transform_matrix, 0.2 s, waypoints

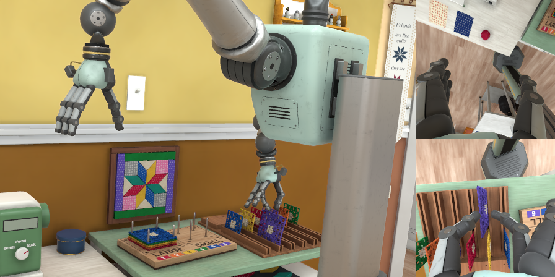R 343 -378 156, -32 13 -94, 28 96 3, 18, tips 0 -19 145, 23 102 129, 0 17 147, -23 101 130. L 341 444 484, 0 0 -100, 0 -100 0, 126, tips 0 76 145, 23 -74 147, 0 -74 147, -23 -74 147. Base. Camera -561 1167 635, 61 -78 -14, -77 -63 8
right matrix: -0.907 0.280 -0.315 0.343 0.253 0.959 0.126 -0.378 0.338 0.034 -0.941 0.156; gripper: 0.018; thumb: 0.000 -0.019 0.145; index: 0.023 0.102 0.129; middle: 0.000 0.017 0.147; ring: -0.023 0.101 0.130
left matrix: 1.000 0.000 -0.001 0.341 0.000 -1.000 -0.001 0.444 -0.001 0.001 -1.000 0.484; gripper: 0.126; thumb: 0.000 0.076 0.145; index: 0.023 -0.074 0.147; middle: 0.000 -0.074 0.147; ring: -0.023 -0.074 0.147
base: 0.000 0.000 0.000

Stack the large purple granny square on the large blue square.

right matrix: -0.905 0.280 -0.320 0.341 0.253 0.959 0.126 -0.383 0.342 0.033 -0.939 0.151; ring: -0.023 0.104 0.128
left matrix: 1.000 0.000 -0.002 0.341 0.000 -1.000 -0.002 0.444 -0.002 0.002 -1.000 0.484
